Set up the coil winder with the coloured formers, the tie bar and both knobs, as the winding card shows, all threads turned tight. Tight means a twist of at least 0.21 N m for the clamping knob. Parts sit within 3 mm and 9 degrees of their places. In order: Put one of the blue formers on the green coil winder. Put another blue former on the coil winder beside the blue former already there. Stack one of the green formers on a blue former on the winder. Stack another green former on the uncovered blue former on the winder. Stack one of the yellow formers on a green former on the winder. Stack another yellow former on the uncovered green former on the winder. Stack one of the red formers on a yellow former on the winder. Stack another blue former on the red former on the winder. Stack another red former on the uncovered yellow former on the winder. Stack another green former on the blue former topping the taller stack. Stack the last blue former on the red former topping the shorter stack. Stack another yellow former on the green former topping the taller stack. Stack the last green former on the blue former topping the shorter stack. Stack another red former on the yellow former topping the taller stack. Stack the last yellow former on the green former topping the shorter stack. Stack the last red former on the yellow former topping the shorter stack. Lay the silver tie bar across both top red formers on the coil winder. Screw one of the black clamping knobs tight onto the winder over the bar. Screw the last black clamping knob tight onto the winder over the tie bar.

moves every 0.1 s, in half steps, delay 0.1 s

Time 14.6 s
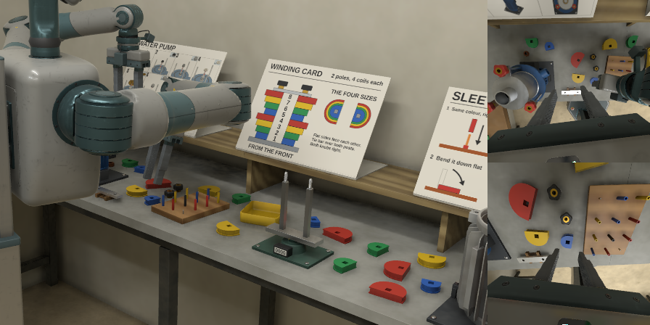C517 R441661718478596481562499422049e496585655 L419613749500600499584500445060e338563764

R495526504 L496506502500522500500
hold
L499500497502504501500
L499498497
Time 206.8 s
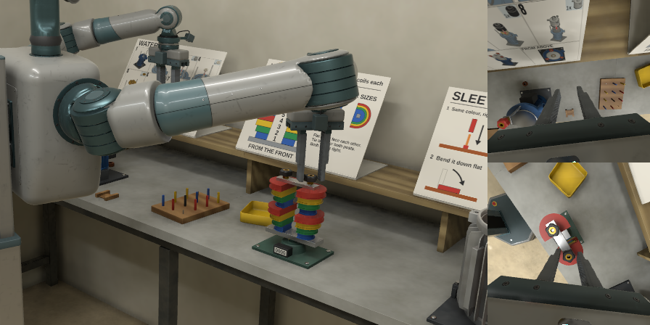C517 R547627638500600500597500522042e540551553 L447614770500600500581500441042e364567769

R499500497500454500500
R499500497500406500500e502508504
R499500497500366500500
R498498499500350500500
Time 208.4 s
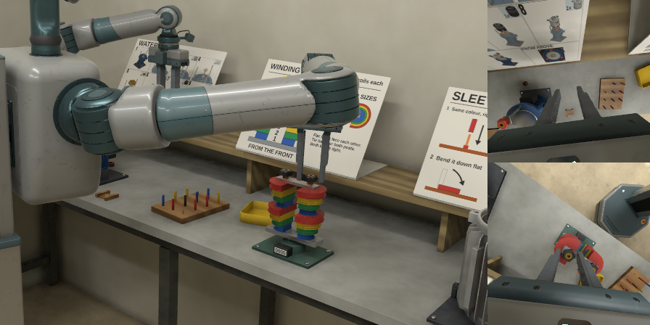C517 R547627638500600500401500513042e542559553 L447614770500600500581500441042e364567769

R499500497500340500500e502512504
R498500499500340500500
R498498499500340500500
R498498499500340500500
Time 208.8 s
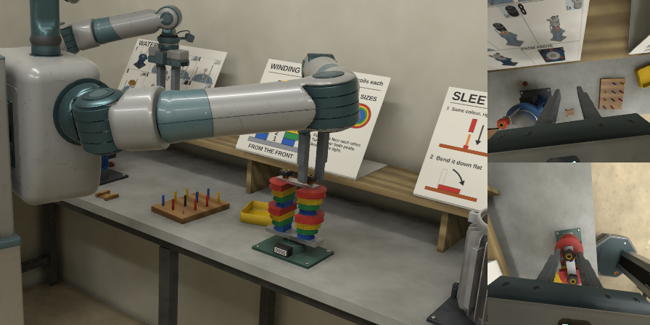C517 R547627638500600500425500434042e542561552 L447614770500600500581500441042e364567769

R499498497500340500500e502512504
R499498497500340500500
R499498497500342500500
R498498499500348500500
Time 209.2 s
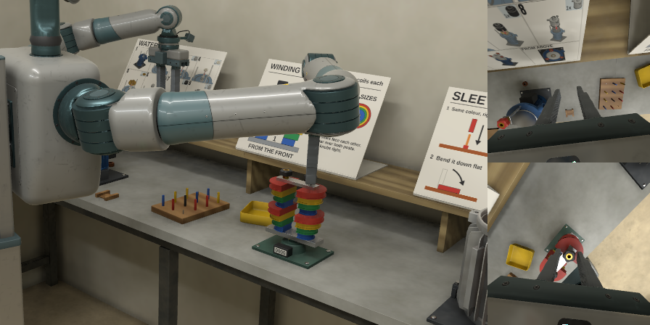C517 R547627638500600500500500400042e542563552 L447614770500600500581500441042e364567769

R498498499500388500500
R498500499500434500460e501502506
R499498497500472500460
R498498499501490498470
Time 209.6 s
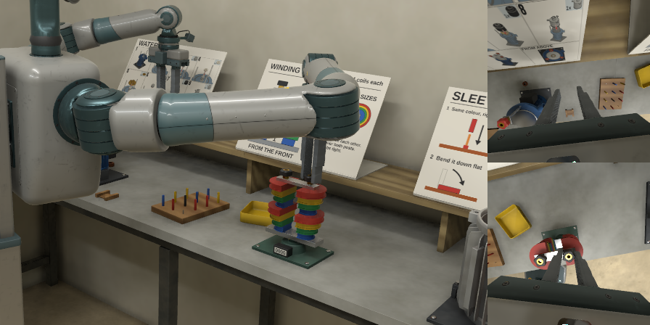C517 R547627638500600500555500416030e542565552 L447614770500600500581500441042e364567769

hold
hold
R498498499500500500500
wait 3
R498498499500548500500
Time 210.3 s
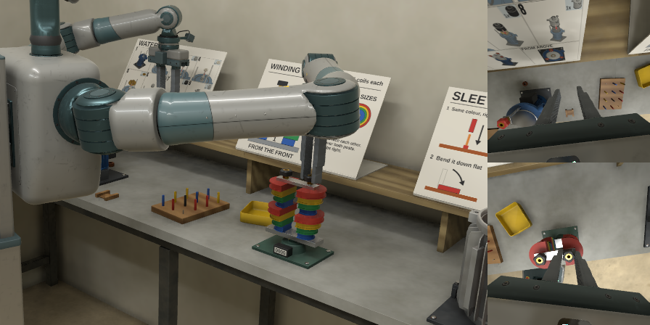C517 R547627638500600500557500418030e542564552 L447614770500600500581500441042e364567769

R498498499500594500500
R498498499500634500500e500494504
R498498499500650500500
R498498499500656500500
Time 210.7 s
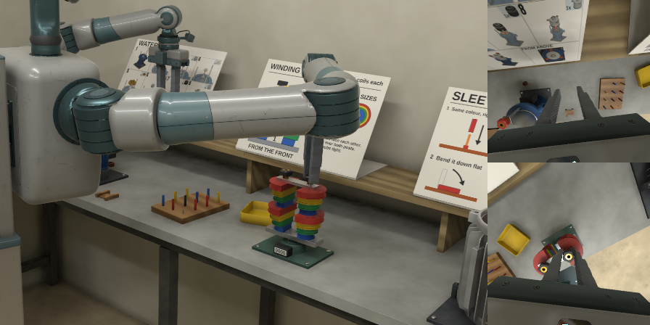C517 R547627638500600500514500401030e542564552 L447614770500600500581500441042e364567769

R497498501500660500500e499486506
R497498501500660500500
R497498501500660500500
R497498501500660500500
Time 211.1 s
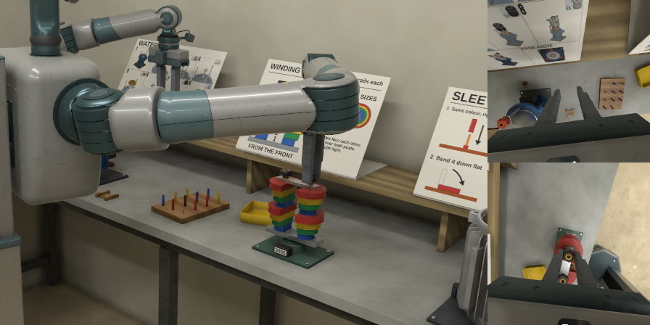C517 R547627637500600500435500424030e542562552 L447614770500600500581500441042e364567769

R497498501500660500500e499486506
R497498501500660500500
R497498501500660500500
R499498502500658500500e498486503
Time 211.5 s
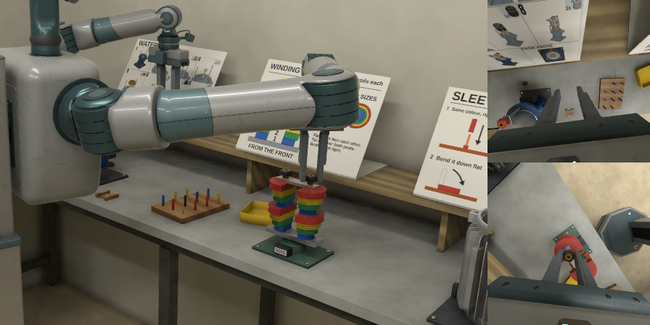C517 R547627637500600500400500498030e542560552 L447614770500600500581500441042e364567769

R499498502500658500500
R499498502500660500500
R499498502500660500500e497482505
R500498500500660500500
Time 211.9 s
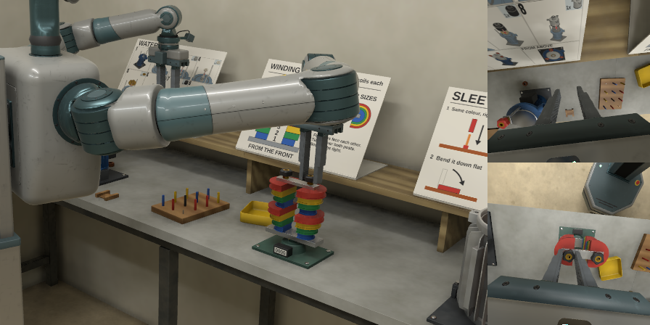C517 R547627637500600500432500574030e541558552 L447614770500600500581500441042e364567769

R500498500500660500500
R500498500500660500500
R500498500500660500500
R500498500500660500500e497484508
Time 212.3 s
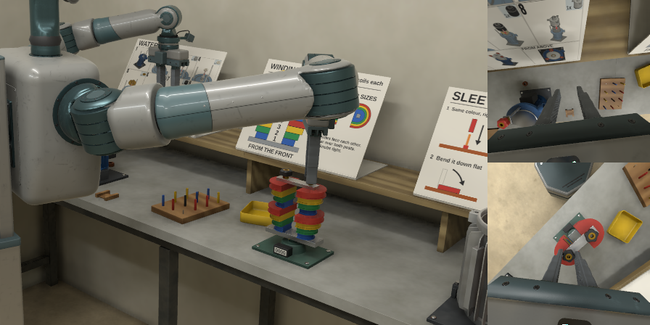C517 R547627638500600500511500599030e541555552 L447614770500600500581500441042e364567769

R500498500500660500500
R500498500500658500500
R500498500500652500500e496480510
R498498499500612500500
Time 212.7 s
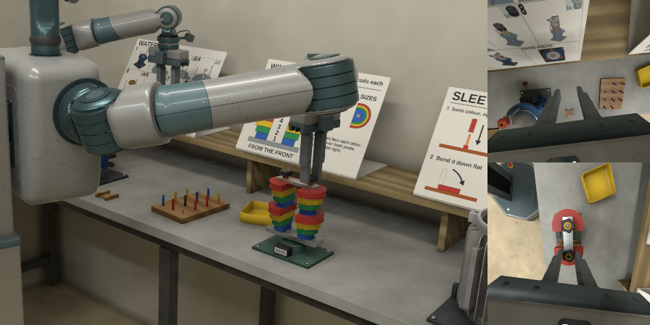C517 R547627638500600500581500558030e540553553 L447614770500600500581500441042e364567769

R498498499500566500512
hold
hold
hold
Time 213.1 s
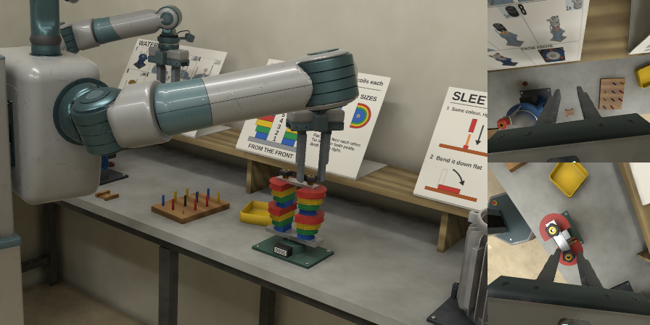C517 R547627638500600500597500523042e540551553 L447614770500600500581500441042e364567769

hold
R499498497
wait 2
R499498497500454500500
R499498497500406500500
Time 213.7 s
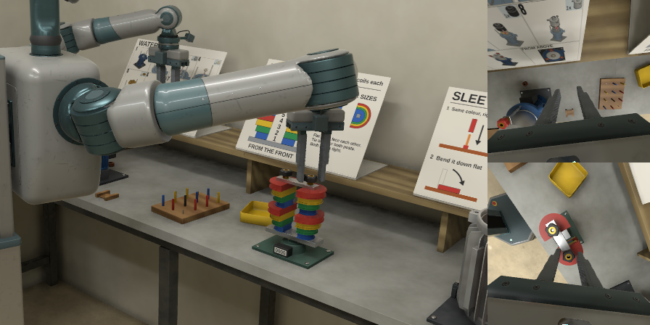C517 R547627638500600500597500523042e540551553 L447614770500600500581500441042e364567769

R499500497500364500500
R498500499500348500500e505520503
R498498499500342500500
R498498499500340500500
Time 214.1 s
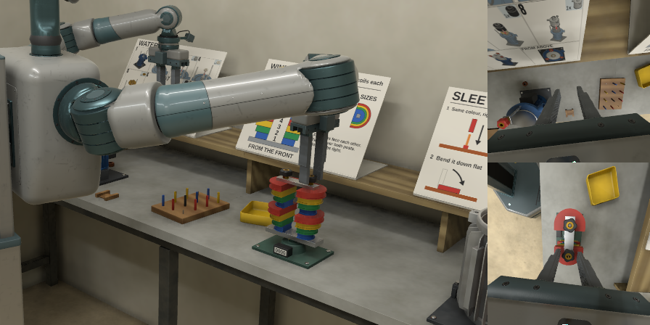C517 R547627638500600500562500579042e540553553 L447614770500600500581500441042e364567769

R498498499500338500500e503514502
R498498499501338498500
R499498497501338498500
R499498497500340500500
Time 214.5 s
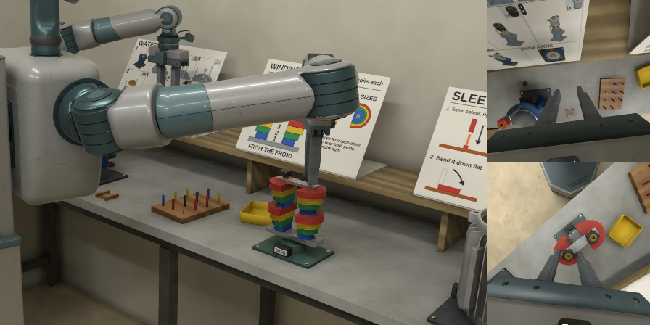C517 R547627638500600500481500598042e541556553 L447614770500600500581500441042e364567769

R498498499500340500500e503514502
R498498499500340500500
R498500499500338500500
R498500496500338500500
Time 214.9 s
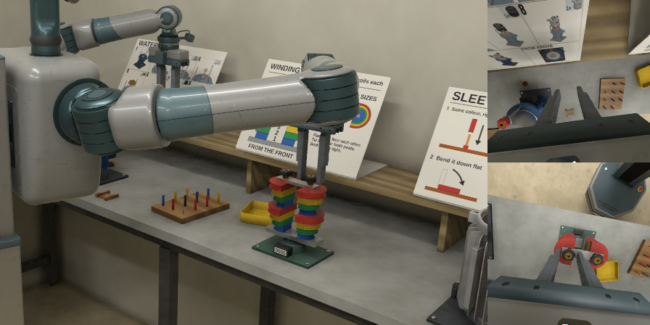C517 R547627638500600500414500550042e541558552 L447614770500600500581500441042e364567769

R499500497500338500500e503514507
R499498497500340500500
R498498499500340500500
R498498499500340500500
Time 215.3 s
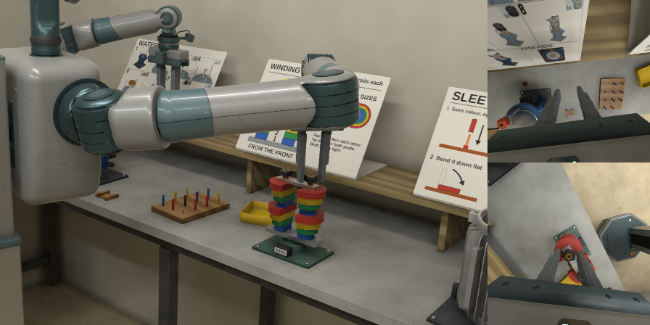C517 R547627638500600500405500467042e542560552 L447614770500600500581500441042e364567769

R498498499500338500500e502512504
R499498497500338500500
R499498497500338500500
R499498497500338500500e502510504
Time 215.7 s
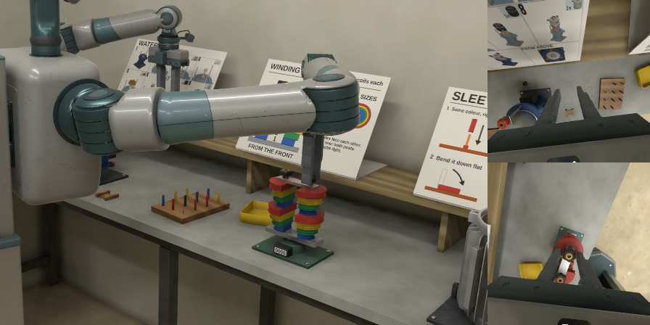C517 R547627638500600500463500407042e542562552 L447614770500600500581500441042e364567769

R498500499500340500500
R498498499500346500500
R498498499500386500500
R499498497500432500460
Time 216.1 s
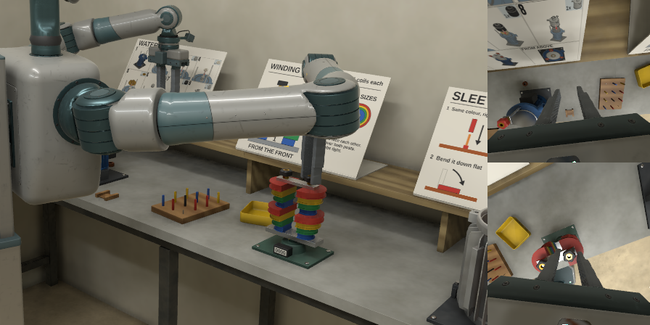C517 R547627638500600500544500410042e542564552 L447614770500600500581500441042e364567769

R499498497500472500460
R498498499500490500469
hold
hold
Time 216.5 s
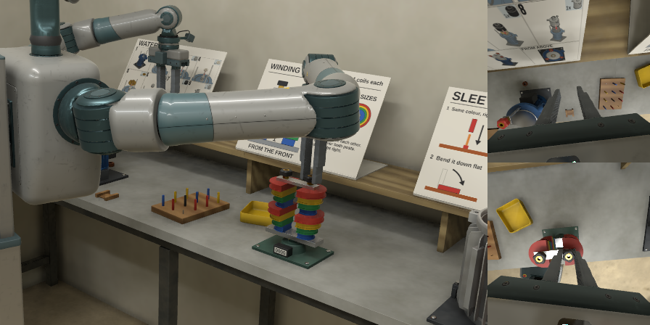C517 R547627638500600500561500421030e542565552 L447614770500600500581500441042e364567769

hold
R498498499500548500500
R498498499500596500500e499490502
R498498499500638500500
R498498499500654500500
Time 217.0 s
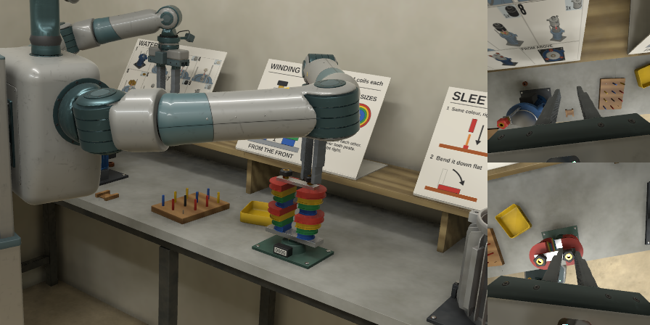C517 R547627638500600500547500412030e542565552 L447614770500600500581500441042e364567769

R498498499500658500500
R498498499500660500500e499488506
R498498499500660500500
R497498501500662500500
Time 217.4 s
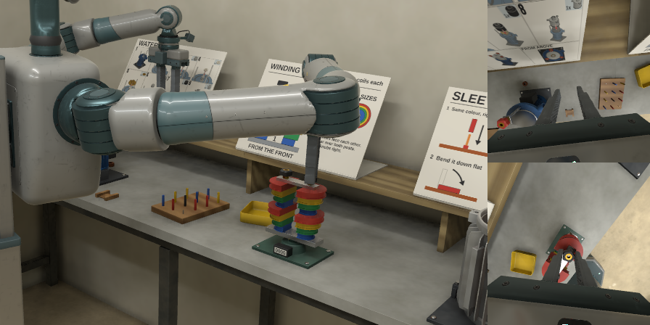C517 R547627637500600500467500406030e542563552 L447614770500600500581500441042e364567769

R497498501500662500500e499486506
R497498501500662500500
R497498501500662500500
R497498501500662500500e499486506
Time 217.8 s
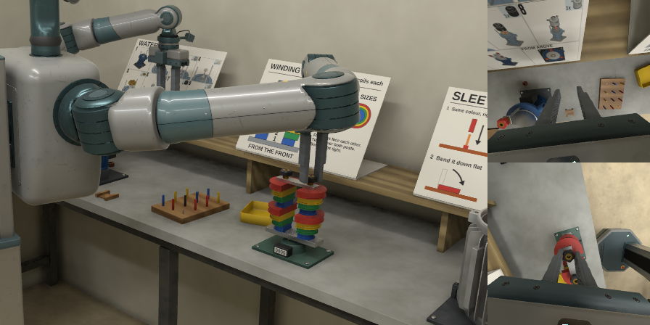C517 R547628637500600500407500464030e542561552 L447614770500600500581500441042e364567769

R497498501500662500500
R499498502500660500500
R499498502500660500500e497482508
R500498500500660500500
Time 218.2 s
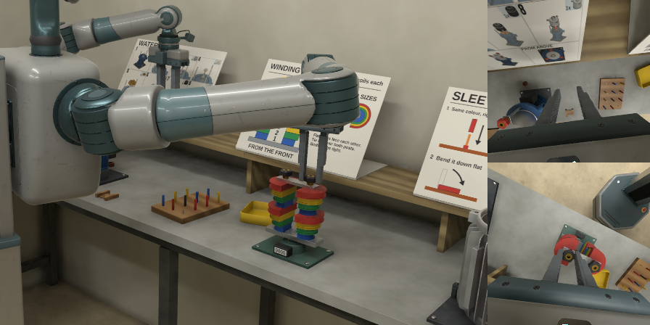C517 R547628637500600500412500547030e541559552 L447614770500600500581500441042e364567769

R500498500500662500500
R500498500500662500500
R500498500500662500500e497484508
R500498500500662500500
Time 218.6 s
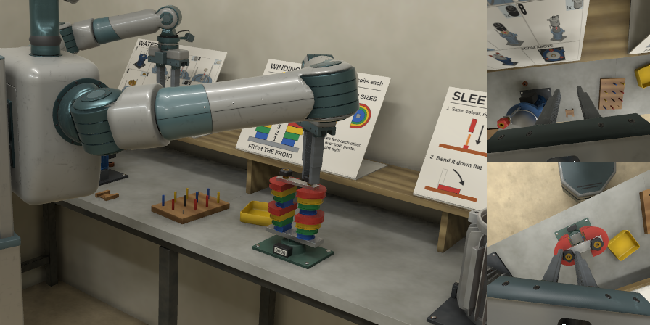C517 R547628637500600500477500597030e541556552 L447614770500600500581500441042e364567769

R500498500500662500500
R500498500500662500500
R500498500500662500500e497484505
R500498500500654500500
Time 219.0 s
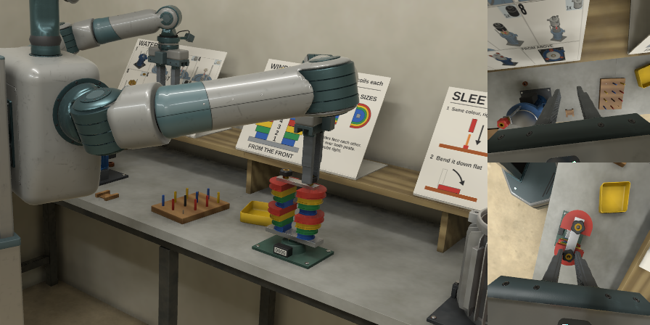C517 R547628638500600500559500581030e540554553 L447614770500600500581500441042e364567769

R498498499500614500500
R498498499500568500512
hold
hold
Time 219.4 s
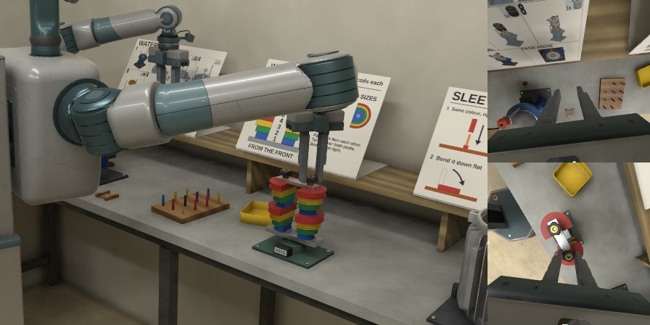C517 R547628638500600500597500526034e540552553 L447614770500600500581500441042e364567769

hold
hold
hold
R499498497500452500500
